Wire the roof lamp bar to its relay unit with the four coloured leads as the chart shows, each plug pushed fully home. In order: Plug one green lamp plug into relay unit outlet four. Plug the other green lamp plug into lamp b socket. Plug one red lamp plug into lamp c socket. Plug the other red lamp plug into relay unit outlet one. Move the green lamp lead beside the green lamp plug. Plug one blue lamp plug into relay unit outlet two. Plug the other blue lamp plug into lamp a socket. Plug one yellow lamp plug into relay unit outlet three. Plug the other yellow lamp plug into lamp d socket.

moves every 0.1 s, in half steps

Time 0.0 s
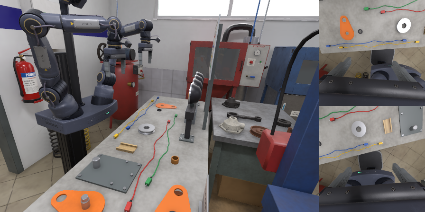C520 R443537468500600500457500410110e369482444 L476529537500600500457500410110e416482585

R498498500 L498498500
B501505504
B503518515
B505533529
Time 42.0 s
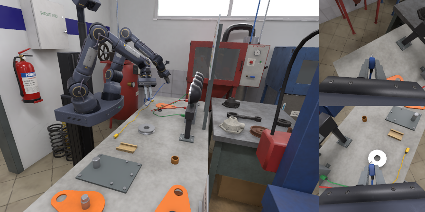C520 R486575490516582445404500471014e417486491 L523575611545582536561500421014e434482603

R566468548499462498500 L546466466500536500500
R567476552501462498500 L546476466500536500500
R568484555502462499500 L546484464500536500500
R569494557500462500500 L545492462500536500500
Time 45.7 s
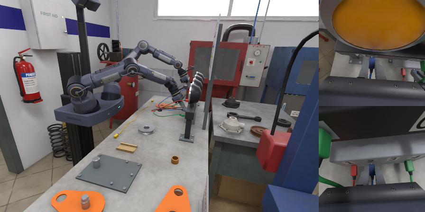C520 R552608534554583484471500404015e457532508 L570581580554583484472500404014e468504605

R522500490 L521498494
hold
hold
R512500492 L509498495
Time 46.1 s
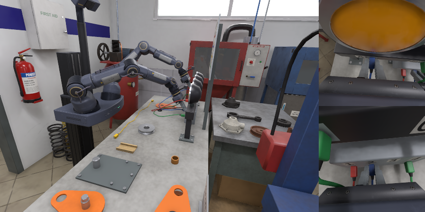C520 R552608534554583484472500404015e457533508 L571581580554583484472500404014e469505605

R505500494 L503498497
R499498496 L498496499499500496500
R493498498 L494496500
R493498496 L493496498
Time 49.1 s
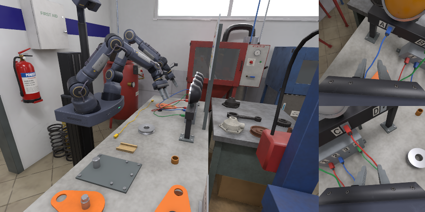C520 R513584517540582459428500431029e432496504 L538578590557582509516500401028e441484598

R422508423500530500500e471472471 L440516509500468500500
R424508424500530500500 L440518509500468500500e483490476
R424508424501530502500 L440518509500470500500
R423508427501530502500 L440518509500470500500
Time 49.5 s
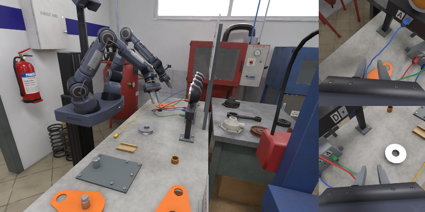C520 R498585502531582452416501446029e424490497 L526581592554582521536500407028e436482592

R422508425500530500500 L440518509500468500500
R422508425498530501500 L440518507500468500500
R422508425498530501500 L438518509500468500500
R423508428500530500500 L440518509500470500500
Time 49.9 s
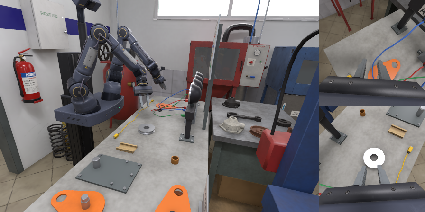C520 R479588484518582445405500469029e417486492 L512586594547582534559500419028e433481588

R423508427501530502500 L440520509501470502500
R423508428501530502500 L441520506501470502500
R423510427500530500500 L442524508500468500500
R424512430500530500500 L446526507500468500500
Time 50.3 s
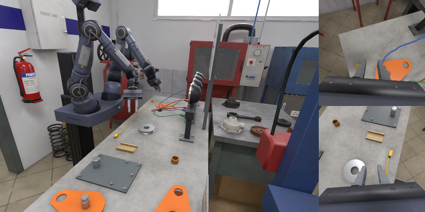C520 R462590468505582443400500492029e410483485 L499591596537582544576500436028e432481582

R432520438498530501500 L454530507500470500500
R441528446498528501500 L460534507500470500500
R452538458500526500500 L464534506500472500500
R461544465500524500500 L466530504500474500500
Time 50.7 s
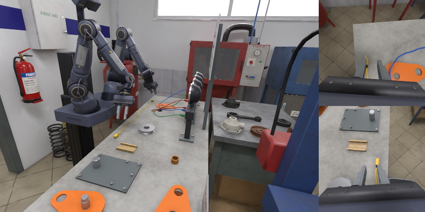C520 R449596456493582443401500513029e410483481 L491598598526582551589500454028e435483572

R471536477500518500500 L472524504500480500500
R480522487500512500500 L482516503498486501500
R488510495500506500500 L490506501
R496502499 L496500501500498500500
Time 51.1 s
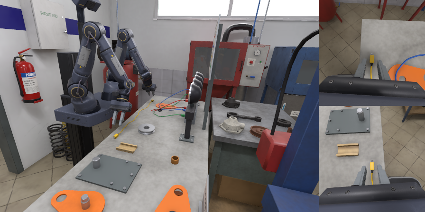C520 R445602452487582444403500523029e415485482 L487602598520582554594500465028e438485568

hold
hold
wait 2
R500500500
R501500502
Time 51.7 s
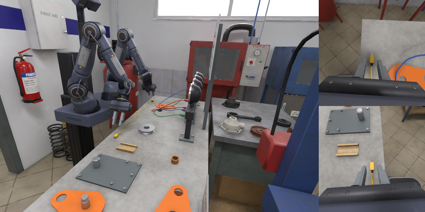C520 R445602452487582444403500523029e415485482 L487602598520582554594500465028e438485568

L501500502
hold
hold
hold
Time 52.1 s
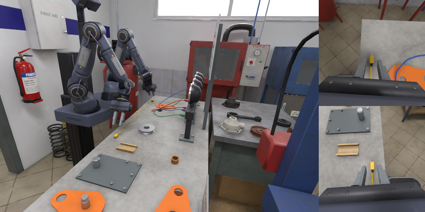C520 R445602453487582444403500523029e415486482 L487602598520582554594500465028e438485568

R497506497500502500500 L499506502
R496516493 L500516506500498500500
R496528487500504500500 L504528513500496500500
R495536483500504500500e538522495 L505536517500496500500
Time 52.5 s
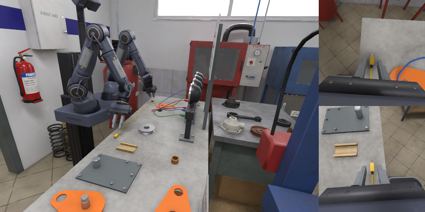C520 R444607450485582444403500526029e419487482 L488607600519582554594500467028e442488564

R495538483500504500500 L504538515500496500500
R494538487500504500500 L503536512
R496532493 L500532508
R497526497 L500526506
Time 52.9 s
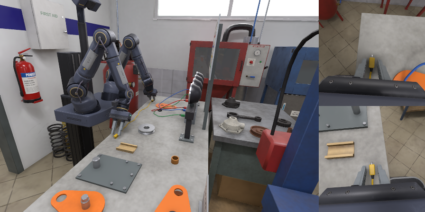C520 R444615448484582445404500527029e427492482 L489615603518582555595500468028e449494557

R498518499 L499518504
R498510499 L498510501
R498504499 L498504501
hold
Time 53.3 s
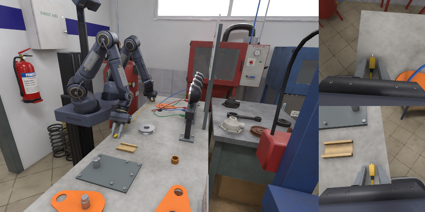C520 R444617447484582445404500527029e430494483 L489617603518582555595500468028e451497554

L498500501
R498498501500500500471 L498500501500498500471
hold
hold
hold
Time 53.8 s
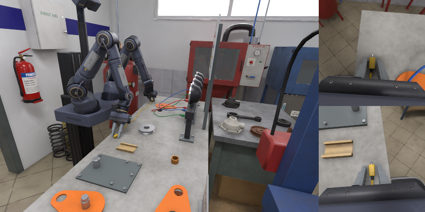C520 R444617447484582445404500527020e430494483 L489617603518582555595500469017e452497554

hold
hold
hold
hold
R499490502 L498488499
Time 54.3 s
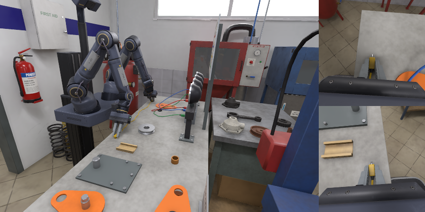C520 R444617447484582445404500527015e430494483 L489617603518582555595500469014e452497555

R501478504 L499476498500502500500
R506460505500496500500 L501460496500506500500
R510444505500490500500 L505444490500508500500
R516426506500486500500 L510426485500512500500e444446572
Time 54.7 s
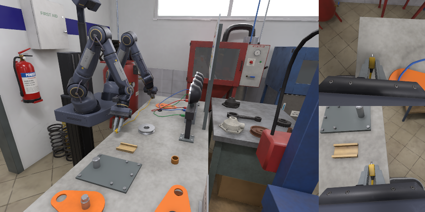C520 R446607448487582444403500522014e422489481 L490607601520582554593500464014e445490562

R525414507500482500500 L515414481500518500500
R536416508500476500500 L524416474500524500500
R546422510500470500500 L532422466502530499500
R556432513498466501500 L535432457502534499500
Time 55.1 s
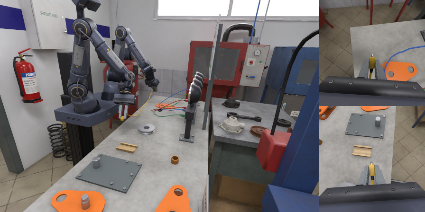C520 R455589450498582443400500503015e406482477 L496589594531582549585500447014e432481580

R558444514498466499500 L537444454500534500500
R566450519499464498500 L541450449500534500500
R566454519500464500500 L542454444500536500500
R566456519500464500500 L542456442499536498500
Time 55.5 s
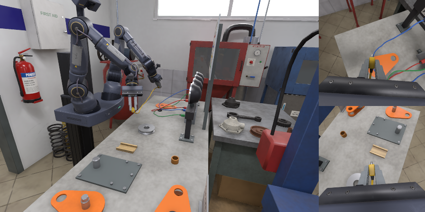C520 R469579454513582444403499476015e401481476 L505579583542582539567501426014e428479586

R568456520499464498500 L542456442499536498500
R566462520499464498500 L540462443500536500500
R566468520500464500500 L540468443500536500500
R569476524500464500500 L541476438499536498500
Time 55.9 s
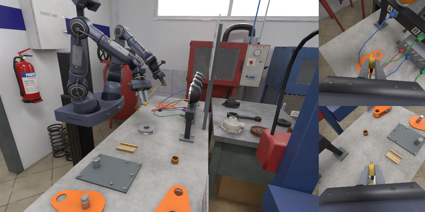C520 R484571458528582450413499451015e402482475 L514571570551582526545500411014e428479588

R570484528502464499500 L539484435499534498500
R573494529499464498500 L540494430500536500500
R573500531499464498500 L540500428498536501500
R571504531500462500500 L538504429498536501500
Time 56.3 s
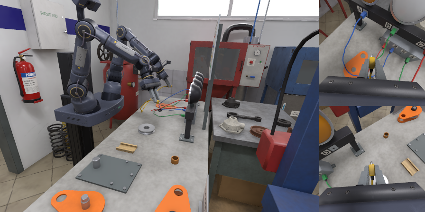C520 R501570465540582459430499429015e409484476 L523570554556582511520500402014e433481584

R571504531502462499500 L538504429500536500500
R571506531501464498500 L538506429499536498500
R570506532499464498500 L536508429499536498500
R565506529500466500500 L533514434500534500500
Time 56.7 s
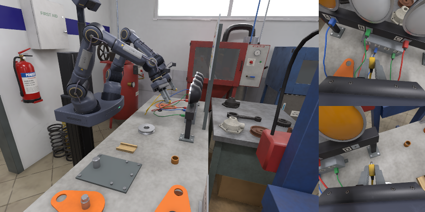C520 R517572471550582472452500412015e417488475 L531572538557582496492501400014e441484580

R557508525500470500500 L530524444498530501500
R545510520499476498500 L525542455498524501500
R532512516502482499500 L516558468499518498500
R517516510502488499500 L509576481499512498500
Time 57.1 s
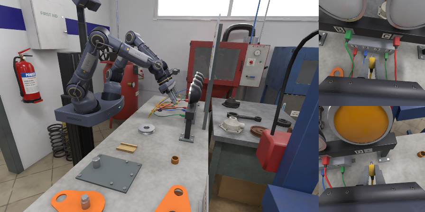C520 R526575475554582482467500405015e424493472 L536583529556582486476501403014e450489575

R509518504500492500500 L504592491500508500500
R504520501500494500500 L502594493
R504520499500496500500 L502586491500504500500
R504518499 L501566487
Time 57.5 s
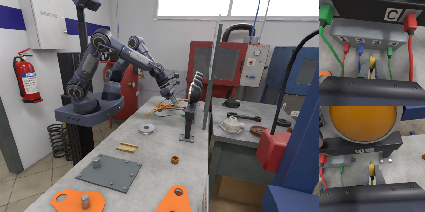C520 R528579475555582484471500404015e427495471 L537603527555582485472500404014e457497564

R506514498 L501550487
R504510499 L501530487
R502506499 L499516490
R500502500499498498500 L498506494
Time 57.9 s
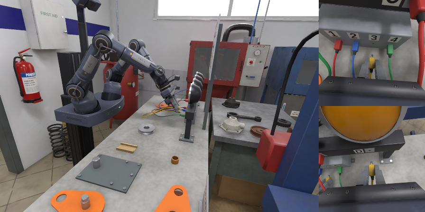C520 R529582475555582484471500404015e429496472 L538609524555582484472500404014e459502557

hold
R498498501500500500500
hold
hold
R504498499 L504498501
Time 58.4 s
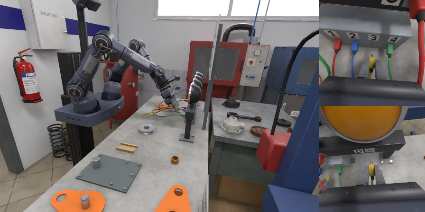C520 R529582475555582484472500404015e429496471 L538609524555582484472500404014e459502557

R510498499 L512498499
R518498497 L518498497
R522498496 L522498496
R520498496 L522500496
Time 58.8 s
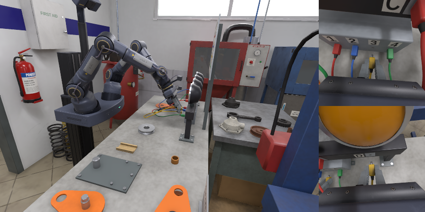C520 R533582474555582484472500404015e432498471 L542609523555582485472501404014e462504559

R518498497 L519498494
R517498495 L518496497
R515498496 L515498496
R515498496 L515498496
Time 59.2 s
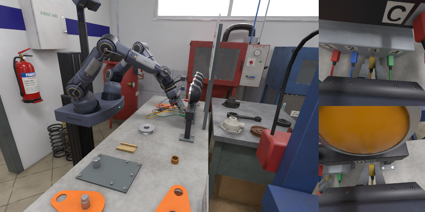C520 R538582473555582484472500404015e434501471 L546609522555582484472500404014e465506560

R515498494 L518498497
R519500493 L522498496499500498500
R523500491 L524498495
R524500491 L526498495
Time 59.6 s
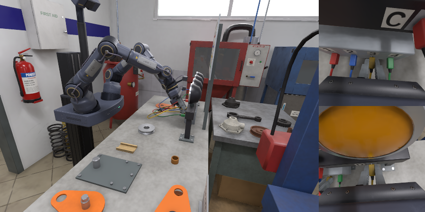C520 R540582472554583484472500404015e437504470 L548609521554583484472500404014e468508562

R521500492 L522498496
L522498496
hold
hold
R513500494 L514498498
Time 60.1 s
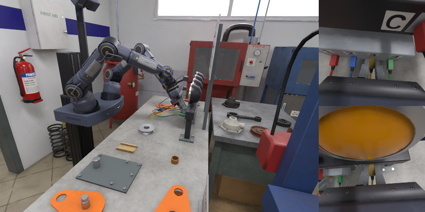C520 R540582472554583484472500404015e438504470 L548609521554583484472500404014e469509562

R507500496 L508498498
R499500498 L500498500
R496500499 L494498502
R496500499
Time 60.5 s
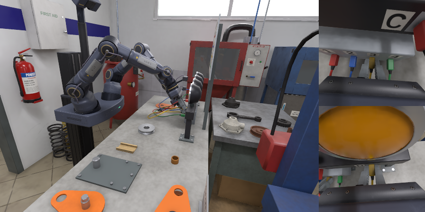C520 R540582472555582484472500404015e436502470 L548609521555582484472500404014e467507561

hold
R496498499
hold
R496498499500500500514 L494498502500500500514
L496498501
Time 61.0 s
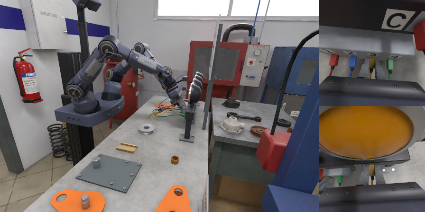C520 R540582472555582484472500404015e436502470 L548609521555582484472500404014e467507560

R498498499
hold
L498496501
L500498500
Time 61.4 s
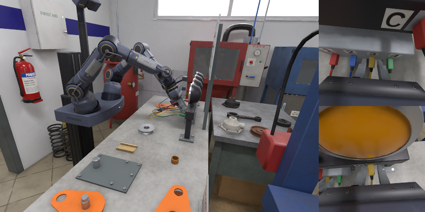C520 R539582472555582484472500404029e436502470 L548609521555582484472500404028e466507561

hold
hold
hold
R494494502 L492492502
R488490503 L485484504
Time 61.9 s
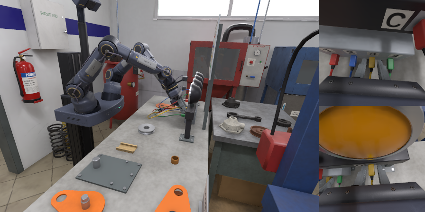C520 R539582472555582484472500404029e435502470 L548609522555582484472500404028e466506561

R481482506 L474474510
R475476507 L465466516
R469472509 L463460531
R463476511 L465460552
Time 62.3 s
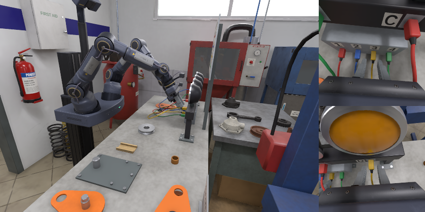C520 R535577473555582484472500404029e431498470 L541602526555582484472500404028e460499564

R456482513e468478497 L466460570
R446486515e463476496 L467460580
R439490520 L468462584
R435494521 L468462584
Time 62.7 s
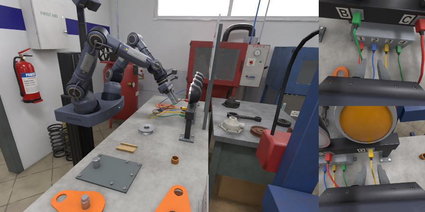C520 R524574477555582484472500404029e422492470 L535593542555582484472500404028e453490579

R432496517 L469462586
R435494519 L468462584
R435494519 L468460584
R432496517 L467460587
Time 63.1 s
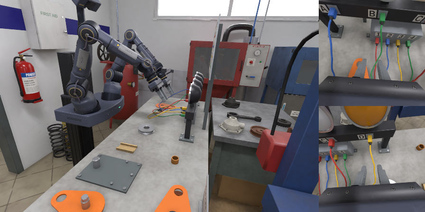C520 R509573481555582484472500404029e411486472 L528585561555582484472500404028e443485597

R432494517 L466460585
R435494519 L468462584
R438496518 L469464580
R442496515 L472464575
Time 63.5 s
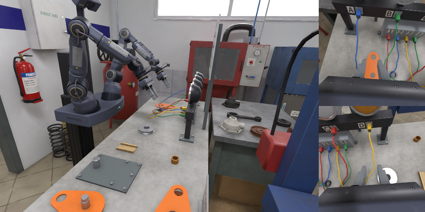C520 R495572485555582484472500404029e400482472 L522576580555582484472500404028e429483612

R455496511 L478474554
R471498506 L485484535
R484500503 L492492517
L497496505
